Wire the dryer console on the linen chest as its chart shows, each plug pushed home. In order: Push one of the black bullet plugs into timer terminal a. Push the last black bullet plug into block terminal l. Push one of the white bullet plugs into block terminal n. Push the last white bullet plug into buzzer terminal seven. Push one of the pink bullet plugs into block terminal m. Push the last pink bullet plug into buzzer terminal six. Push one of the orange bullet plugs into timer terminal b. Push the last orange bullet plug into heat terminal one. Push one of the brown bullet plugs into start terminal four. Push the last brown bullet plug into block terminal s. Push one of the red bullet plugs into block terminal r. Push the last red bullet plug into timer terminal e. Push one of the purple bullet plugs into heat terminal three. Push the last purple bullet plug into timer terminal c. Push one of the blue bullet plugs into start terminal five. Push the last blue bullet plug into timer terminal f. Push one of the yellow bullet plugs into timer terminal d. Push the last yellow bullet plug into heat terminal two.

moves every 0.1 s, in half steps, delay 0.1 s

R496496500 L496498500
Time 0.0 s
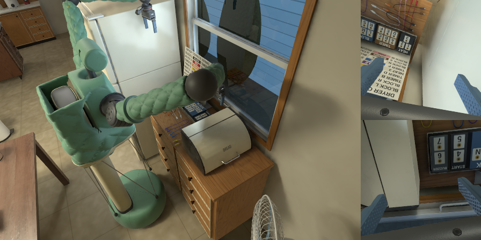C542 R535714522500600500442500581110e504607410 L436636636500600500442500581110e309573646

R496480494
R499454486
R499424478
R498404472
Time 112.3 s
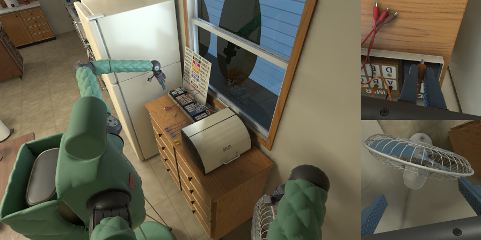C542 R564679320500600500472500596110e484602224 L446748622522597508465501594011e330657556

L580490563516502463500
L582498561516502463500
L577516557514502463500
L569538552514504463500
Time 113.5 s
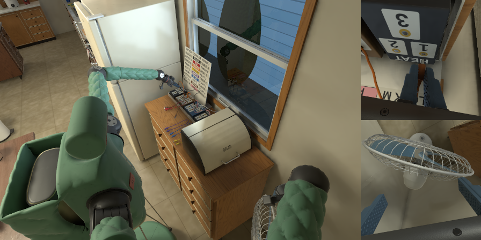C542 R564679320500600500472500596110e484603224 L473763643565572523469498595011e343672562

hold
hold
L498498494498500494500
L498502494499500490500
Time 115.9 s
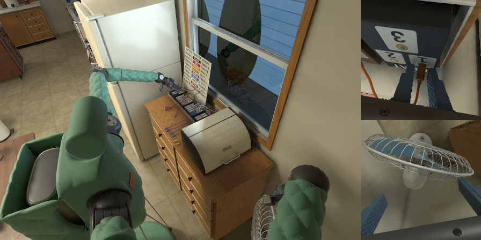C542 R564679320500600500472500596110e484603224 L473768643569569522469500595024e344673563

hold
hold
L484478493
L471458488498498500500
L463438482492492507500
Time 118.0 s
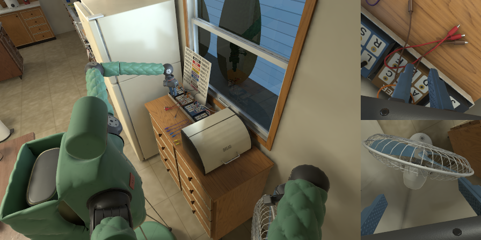C542 R564679320500600500472500596110e484603224 L464750593510599488419515556024e342664562

L499530424472480524500
L499534428474478524500
L500542434474480524500
L497552446474480524500
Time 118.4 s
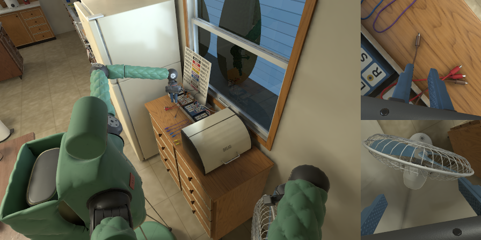C542 R564679320500600500472500596110e484603224 L464757578496595470409509541024e348670564

L499554460477482521500
L498550476485486513500
L497540486492494507500
L496518496498498502500
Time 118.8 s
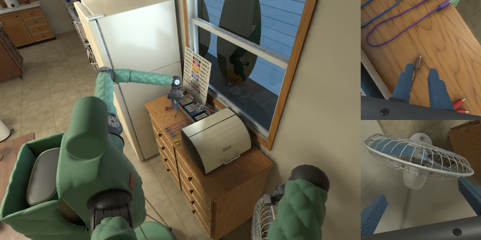C542 R564679320500600500472500596110e484603224 L464769570488588454404501528024e355677566

L498504496
hold
hold
L500512494500504502500
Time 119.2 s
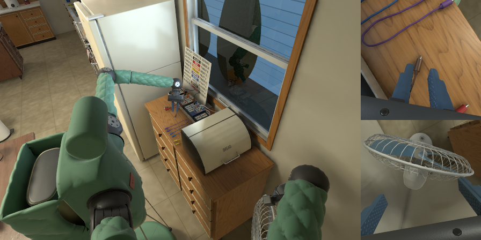C542 R564679320500600500472500596110e483603224 L464772569487587453404500527024e355678566

L501526490498510502500
L501534486496512502500
L499532486498510502500
L497526488
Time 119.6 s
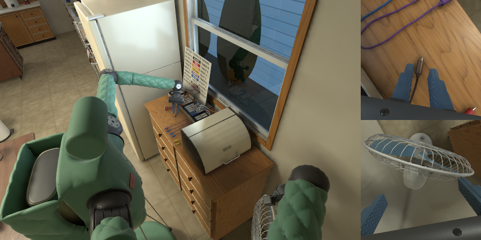C542 R564679320500600500472500596110e484603224 L464776568484587453405500532024e358681567

L495516492
L496506496
L498500496
hold
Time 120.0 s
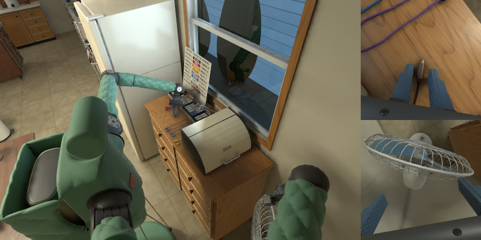C542 R564679320500600500472500596110e483603224 L463781566482586453406499535024e359683567

L498496498500500500476
hold
hold
hold
hold
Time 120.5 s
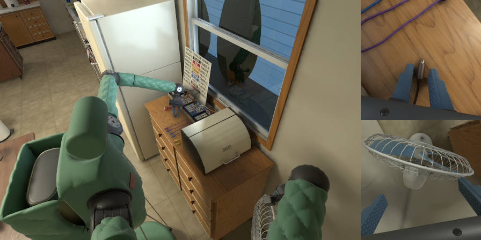C542 R564679320500600500472500596110e483603224 L463781566482586453406499535024e359683567

hold
hold
hold
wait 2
L498474498502500498500
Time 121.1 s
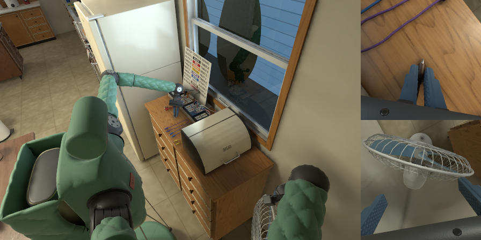C542 R564679320500600500472500596110e483603224 L463781566482586453406499535011e359683567

L496448500
L490420507508502497500
L481406515510502495500
L472392524514502493500
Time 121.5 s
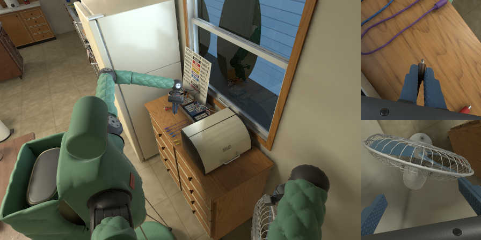C542 R564679320500600500472500596110e483603224 L463773567483588455406500535011e356679566

L468392526512502493500
L466390530514502493500e453458483
L466388532514502493500
L466390532514502493500
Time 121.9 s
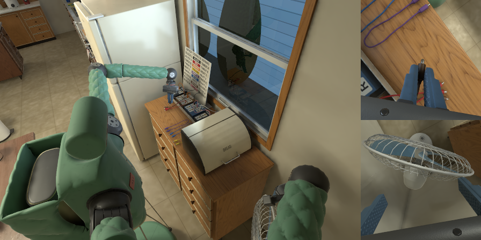C542 R564679320500600500472500596110e483603224 L456748574488593466407501536011e345666563

L468390530514502493500
L468388528514502493500
L470386526514502493500e465478482
L472386526514502495500
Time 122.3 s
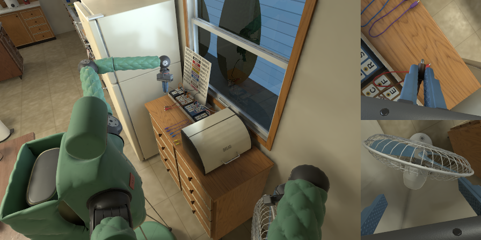C542 R564679320500600500472500596110e484603224 L450726580492597476408502538011e335657558

L474382526514502493500
L474386524514504493500
L474384524516504493500
L476386525514502495500
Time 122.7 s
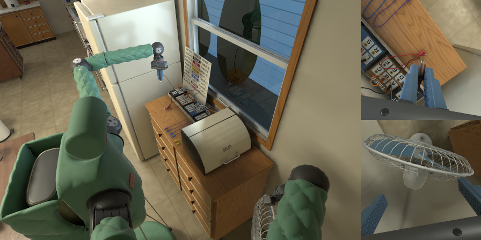C542 R564679320500600500472500596110e484603224 L445705585497599485408503540011e327652553

L477388521514502495500e492498496
L478388505514502493500e488498493
L483396479516502493500e490496493
L498428440514502493500
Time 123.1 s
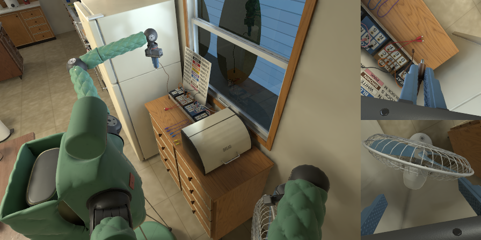C542 R564679320500600500472500596110e484603224 L440680589502600497409503542011e323650550

L512464405514502493500
L521496387514502493500
L523516385514502493500
L520540397512502493500e492502496
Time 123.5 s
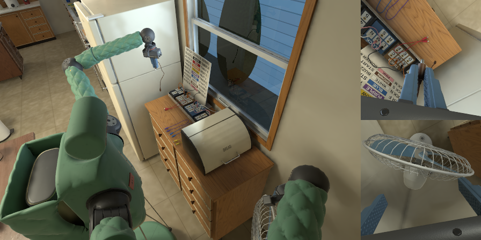C542 R564679320500600500472500596110e484603224 L443674571506599508410502543011e318647547

L518562411512502493500e492506498
L512586437512502493500
L506600460513504491500
L501612480515504491500
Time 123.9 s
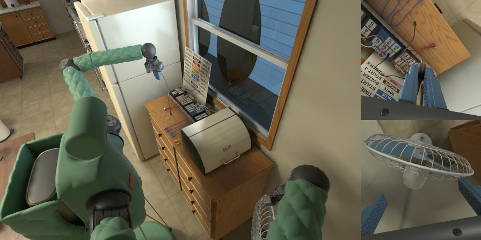C542 R564679320500600500472500596110e484602224 L446689555511598517411502545011e315647545

L499614492514502493500
L498614496514502493500e502502502
L500616498514502493500
L506612498515502491500
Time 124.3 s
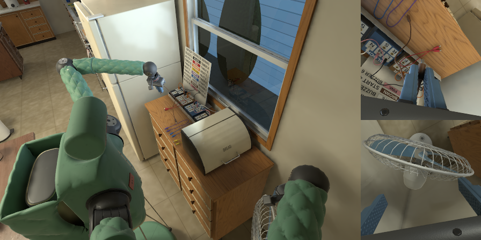C542 R564679320500600500472500596110e484602224 L447713554517595527412502547011e312645543

L518608497514502493500
L544596497516502493500
L570580496516504493500
L594558498514504493500e600582570
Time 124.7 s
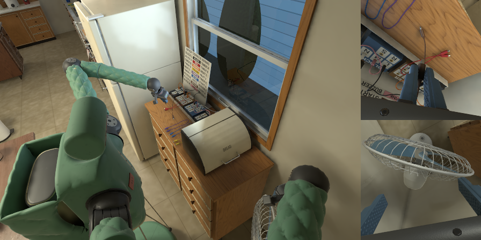C542 R564679320500600500472500596110e484602224 L453735554522591536412502548011e319648548

L608536499514502493500e606594569
L614524497517502491500e612594561
L615518495517502491500e617594551
L615516495516502493500
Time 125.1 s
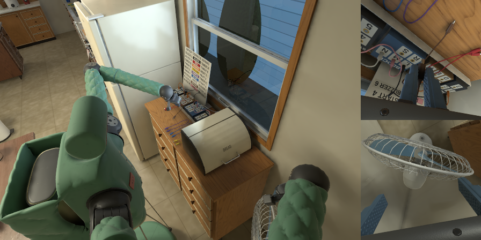C542 R564679321500600500472500596110e484602224 L473743554527586544413501550011e339664561

L615514495516502493500
L615518495517502491500
L616520497517502491500
L612524499517502491500
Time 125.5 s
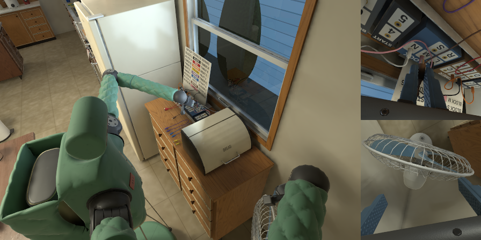C542 R564679320500600500472500596110e484603224 L500748553532578553414500551011e362683568

L602532498514502493500
L580546497512502493500
L550550497510502495500e558548496
L522546497e538534494
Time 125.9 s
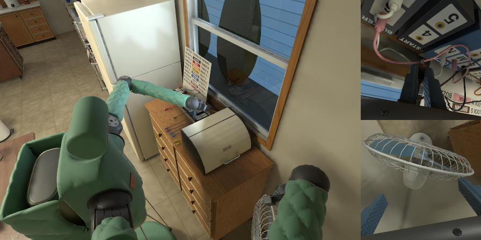C542 R564679320500600500472500596110e483603224 L519756553536572560415500552011e382698568

L506536498e522520497
L498522500
L498508500
hold
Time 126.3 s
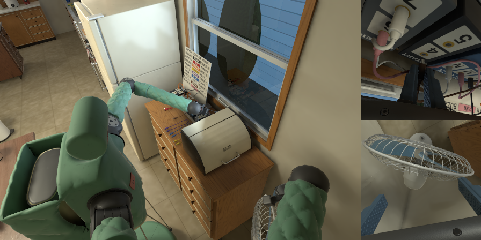C542 R564679320500600500472500596110e483603224 L521763553537570561415499553011e386702568

hold
L498498498502500500500
hold
hold
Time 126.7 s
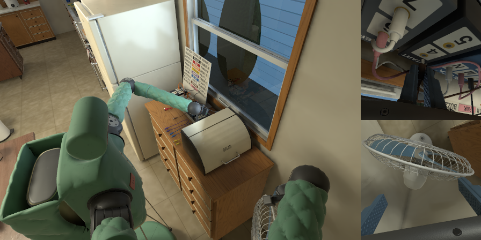C542 R564679320500600500472500596110e483603224 L521764553537570561415499553011e386702568

hold
hold
L498496500
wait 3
L498502498500500498500
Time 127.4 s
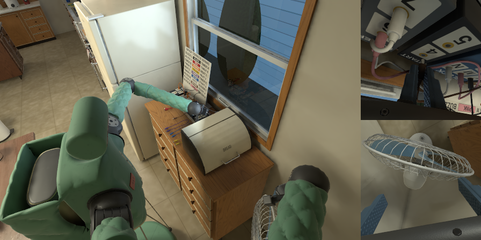C542 R564679320500600500472500596110e483603224 L521764553537570561415499553011e386702568

L498506498498500496500
L498508498
L498506498500500498500
L498508498
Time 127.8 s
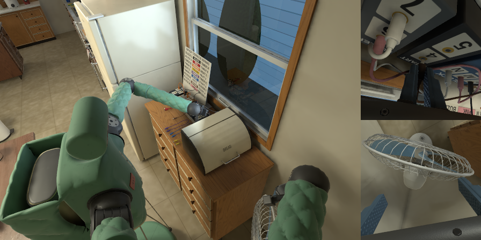C542 R564679320500600500472500596110e483603224 L521765553538570561415501553011e385702568

L498510498
L498512498
L498514498
L498518498
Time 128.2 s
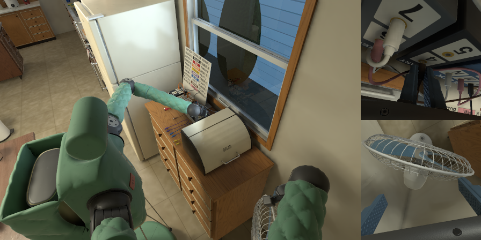C542 R564679320500600500472500596110e483603224 L521766553539569561415501553011e385703568

L498520498
L498518498
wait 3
L498504498
L498498498
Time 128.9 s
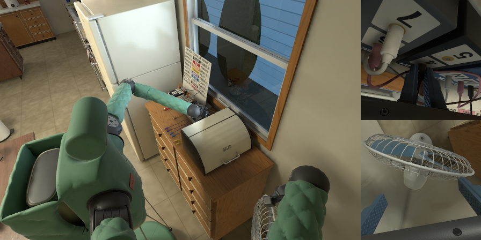C542 R564679320500600500472500596110e484603224 L521768553539568562415501553011e386704567

L498496498
hold
hold
hold
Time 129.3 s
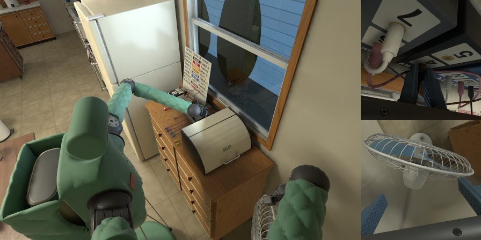C542 R564679320500600500472500596110e483603224 L521768553538569561415501553011e385704568

L498496498500500500513
hold
hold
hold
